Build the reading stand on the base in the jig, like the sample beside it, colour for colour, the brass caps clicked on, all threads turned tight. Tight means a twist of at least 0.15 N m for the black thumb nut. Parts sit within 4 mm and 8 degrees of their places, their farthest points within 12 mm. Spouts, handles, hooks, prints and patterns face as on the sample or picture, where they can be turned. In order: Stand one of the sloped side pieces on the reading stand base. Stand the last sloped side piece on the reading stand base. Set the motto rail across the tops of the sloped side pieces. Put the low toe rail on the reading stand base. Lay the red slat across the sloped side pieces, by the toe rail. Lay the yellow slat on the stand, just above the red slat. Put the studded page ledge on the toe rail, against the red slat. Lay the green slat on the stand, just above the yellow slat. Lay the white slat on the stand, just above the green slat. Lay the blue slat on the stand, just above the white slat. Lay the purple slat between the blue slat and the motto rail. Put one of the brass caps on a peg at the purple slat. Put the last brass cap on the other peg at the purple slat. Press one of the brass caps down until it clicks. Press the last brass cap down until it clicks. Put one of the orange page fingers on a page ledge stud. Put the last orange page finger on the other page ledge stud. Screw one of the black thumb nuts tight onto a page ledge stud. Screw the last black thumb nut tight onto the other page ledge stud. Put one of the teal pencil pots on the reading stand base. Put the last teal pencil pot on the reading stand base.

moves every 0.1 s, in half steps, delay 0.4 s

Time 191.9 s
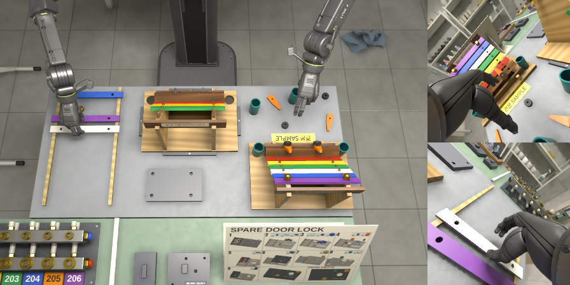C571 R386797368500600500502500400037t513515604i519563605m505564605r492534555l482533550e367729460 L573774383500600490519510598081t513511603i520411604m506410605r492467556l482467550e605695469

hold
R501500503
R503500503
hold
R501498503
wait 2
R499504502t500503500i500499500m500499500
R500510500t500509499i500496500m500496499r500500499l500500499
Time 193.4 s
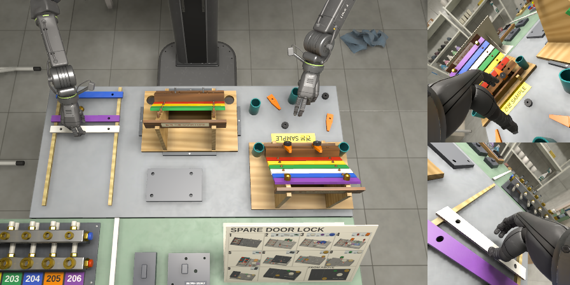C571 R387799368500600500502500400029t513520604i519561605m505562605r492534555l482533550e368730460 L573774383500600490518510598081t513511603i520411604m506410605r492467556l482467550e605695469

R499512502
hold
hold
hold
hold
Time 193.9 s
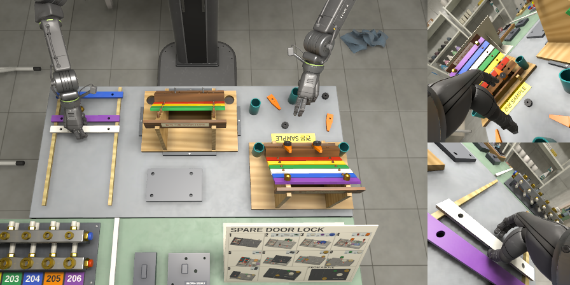C571 R387805368500600500502500400034t512516604i519562605m505562605r492534556l483533550e370733459 L573774383500600490518510598081t513511603i520411604m506410605r492467556l482467550e605695469

Rt501507500i498491500m498492500
hold
hold
Rt500503500
Rt501506500i500495500m500498500
Ri500494499m500497500
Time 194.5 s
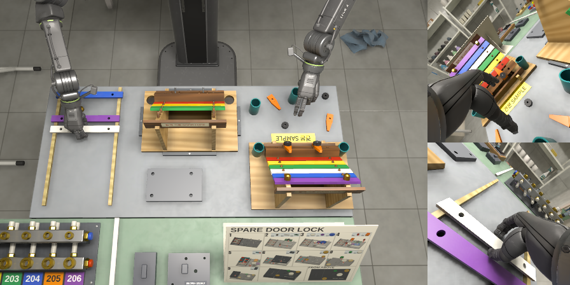C571 R387806368500600500502500400027t513519604i518558605m504558605r492534556l483533550e370733459 L573774383500600490518510598081t513511603i520411604m506410605r492467556l482467550e605695469

Ri500492499m499496500
Ri499492497
Ri499491496m500496498
Ri499493497
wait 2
R499492504
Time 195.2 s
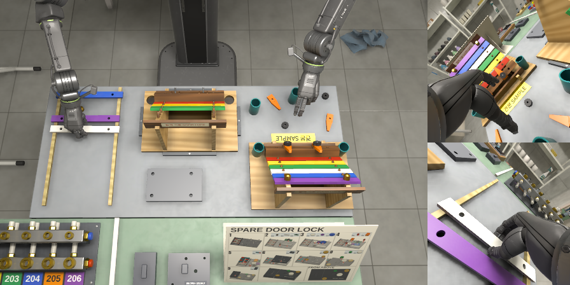C571 R387806368500600500502500400021t513520605i518553606m503554606r492534556l483533550e370733459 L573774383500600490518510598081t513511603i520411604m506410605r492467556l482467550e605695469

R499482504
R501458504497502501500
R505434506496500501500
R515406513492500499500
R527388521485500500500e456452532
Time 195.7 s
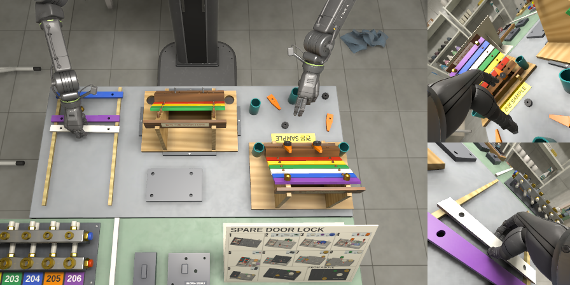C571 R387805368500600500502500400021t513519606i517552605m503553605r492534556l483533550e370733459 L573774383500600490518510598081t513511603i520411604m506410605r492467556l482467550e605695469

R546380533479500500500
R564384543475500498500
R583396549473500498500
R596408554471500499500
R609422553469500499500
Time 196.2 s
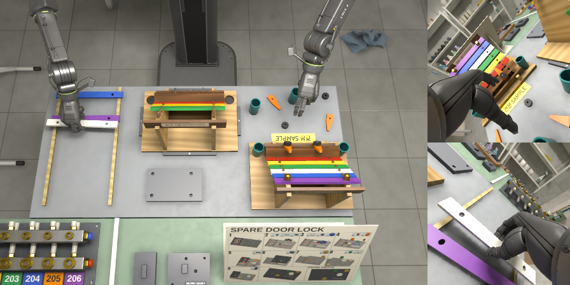C571 R388793369500600496501496400021t513519606i517552605m503553605r492534556l483533550e365728463 L573774383500600490519510598081t513511603i520411604m506410605r492467556l482467550e605695469

R620436553469500499500
R627448549470500497500
R633456544470500497500
R637464537471500497500
R639472531471500499500e574592477
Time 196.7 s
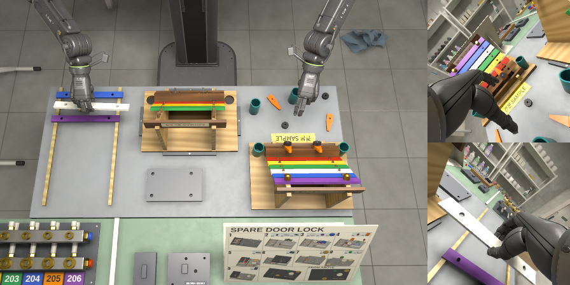C571 R404773378499598479501479402021t513519606i517552605m503553605r492534556l483533550e360723471 L573774383500600490518510598081t513511603i520411604m506410605r492467556l482467550e605695469

R641478526471500499500e590594474
R641484517469500499500e603592474
R644488510469500499500e613588473
R644492502469500499500e629590482
R643496493471498499500e640586494
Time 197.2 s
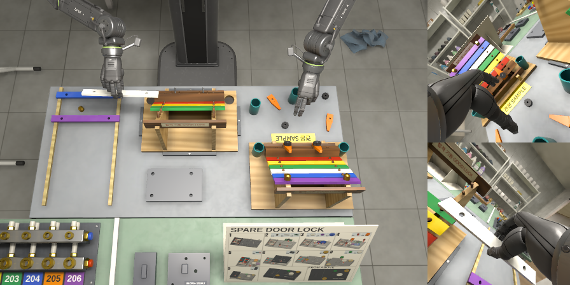C571 R430765385500592460501460408021t513519606i517552605m503553605r492534556l483533550e368737470 L573774383500600490518510598081t513511603i520411604m506410605r492467556l482467550e605695469

R639500485471498499500e651580508
R629504478475500498500e642560503
R616508472479500500500
R592512466
R567514467492498499500
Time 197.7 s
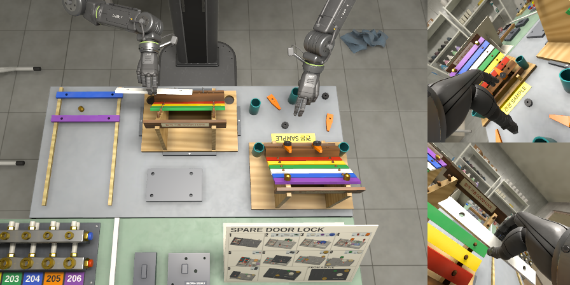C571 R457762385501582442501442418021t513519606i517552605m503553605r492534556l483533550e391754466 L574774383500600490518510598081t513511603i520411604m506410605r492467556l482467550e605695469

R538514472
R517512480
hold
R499502496
hold
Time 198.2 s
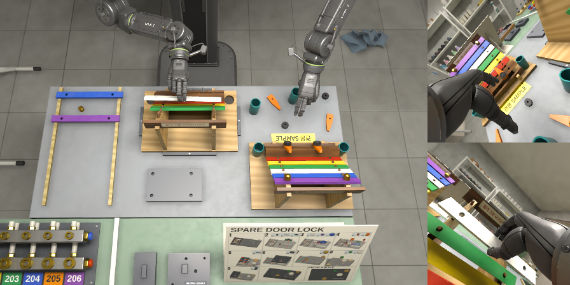C571 R479764379500574432501432426021t513519606i517552605m503553605r492534556l483533550e414762464 L574774383500600490518510598081t513511603i520411604m506410605r492467556l482467550e605695469

hold
hold
hold
hold
hold
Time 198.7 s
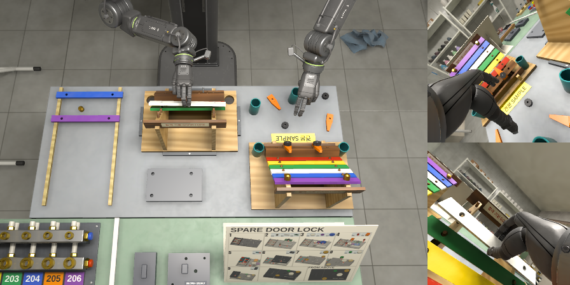C571 R482765377501573432501432427021t513519606i517552605m503553605r492534556l483533550e416762463 L574774383500600490518510598081t513511603i520411604m506410605r492467556l482467550e605695469

R495500503
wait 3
R497498501
hold
hold
R497498501502500501500
R497498501506498502500
R498498499510496503500
R499498497511496504500
R500500494511496504500
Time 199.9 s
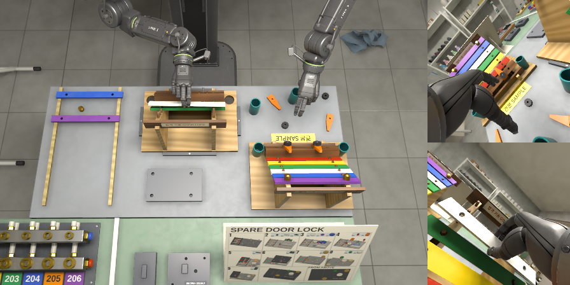C571 R481766376501573432501432427021t513519606i517552605m503553605r492534556l483533550e416762463 L574774383500600490518510598081t513511603i520411604m506410605r492467556l482467550e605695469

R500502494510496503500
R499504491
R499506491
R499508489
R499508489
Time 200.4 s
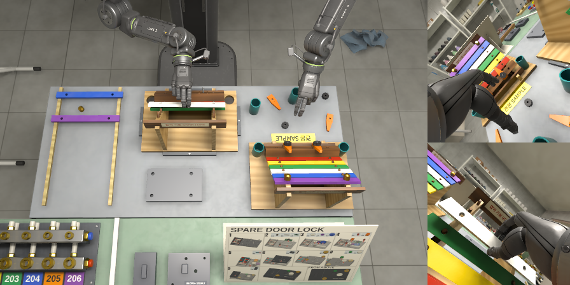C571 R481766376501577437504437423021t513519606i517552605m503553605r492534556l483533550e416762461 L574774383500600490518510598081t513511603i520411604m506410605r492467556l482467550e605695469

R499506491
R498504493
hold
hold
hold
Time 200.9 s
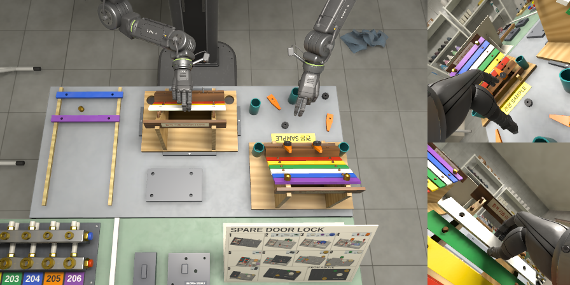C571 R482767374501579438505438422021t513519606i517552605m503553605r492534556l483533550e416761460 L574774383500600490518510598081t513511603i520411604m506410605r492467556l482467550e605695469

R497500501t500506499i501501500m500502500
R498502499t500502500i500501500m500501500
R497500501t500499500
R497498501i499500500
R497496503t500498500i500501500m500502500
R498492508t500497500i500502500m500503500
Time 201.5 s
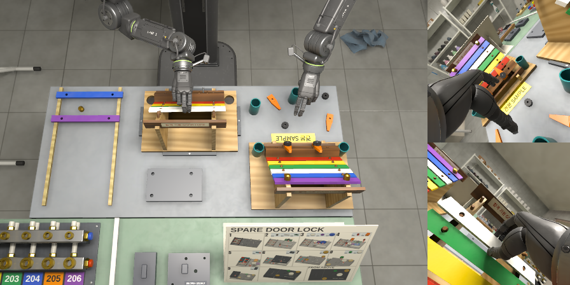C571 R482768373501579438505438422023t513518606i517553605m503553605r492534556l483533550e416761459 L574774383500600490518510598081t513511603i520411604m506410605r492467556l482467550e605695469

R497482516t500495499i500506500m500506500
R492474525t500496499i501508500m501508500
R471476533503500499500t500499499i502507500e469498511
R444486539504500499500t500501499m502504500e445498520
R410502541511500499500t499502500i502502501e417492530
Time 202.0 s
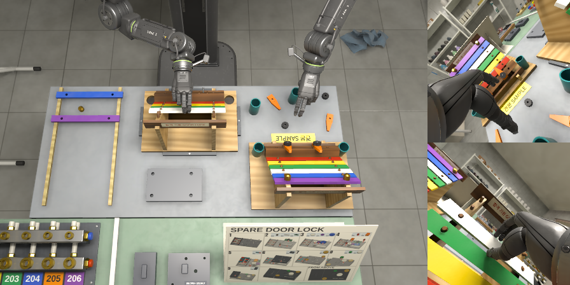C571 R482768373501579438505438422027t513516606i517554605m503555605r492534556l483533550e416761459 L574774383500600490518510598081t513511603i520411604m506410605r492467556l482467550e605695469

R386516542519502500500m501501501e399486539
R370526541525502500500i501500500e388476542
R363532541529502501500t500501500e383464545
R361536540529502501500e381454544
R360538538531502501500
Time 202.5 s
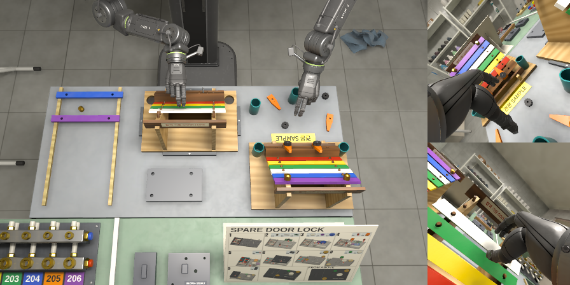C571 R475765379502580440505440420037t513514604i519563605m505563605r492534556l483533550e409761463 L574774383500600490518510598081t513511603i520411604m506410605r492467556l482467550e605695469

R360540538532502500500
R358540537532502500500
R358540537532502500500
R359542535531504501500e403404536
R361544536531504501500
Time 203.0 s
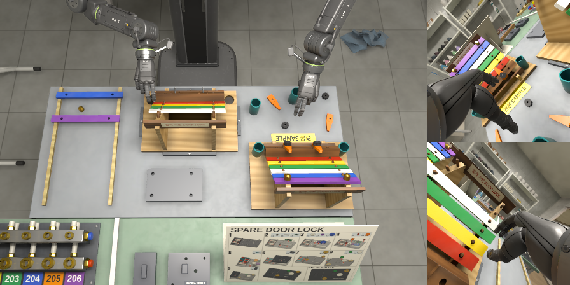C571 R446772387501590457504457410036t512515605i520563605m505564606r492534556l483533550e382751473 L574774383500600490518510598081t513511603i520411604m506410605r492467556l482467550e605695469

R361546534531504501500
R361546534531502501500
R362548532531502501500
R368548532527502500500
R380546529523502501500
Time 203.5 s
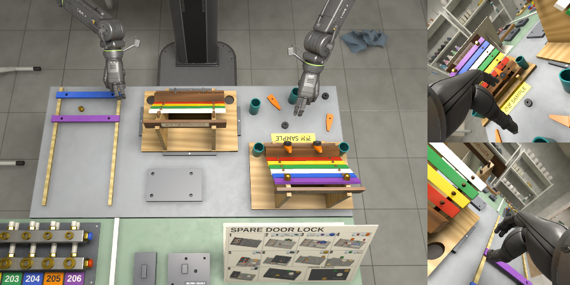C571 R419781394501597477503477403036t512515605i520563605m505564606r492534556l483533550e363733481 L573774383500600490518510598081t513511603i520411604m506410605r492467556l482467550e605695469

R402544526516502501500
R424540520510502501500
R454534513
R477526507
R492514504502500501500
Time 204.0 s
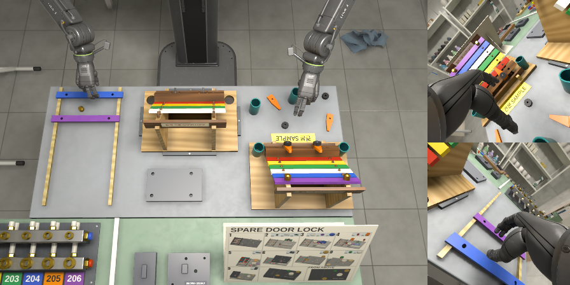C571 R396790400500600495502495400036t512515605i520563605m505564606r492534556l483533550e355719484 L573774383500600490518510598081t513511603i520411604m506410605r492467556l482467550e605695469

R497506503
hold
hold
hold
hold
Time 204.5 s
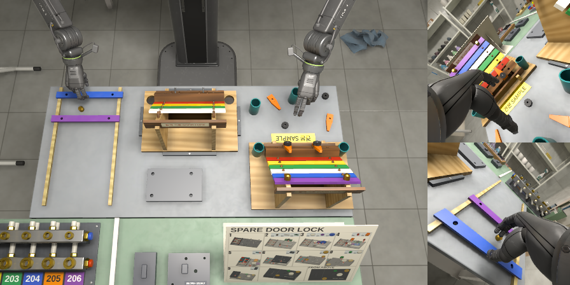C571 R386797403500600499501499400036t512515605i520563605m505564606r492534556l483533550e354717484 L573774383500600490518510598081t513511603i520411604m506410605r492467556l482467550e605695469

R501500503
R504500501
hold
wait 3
R499504502
R501512503
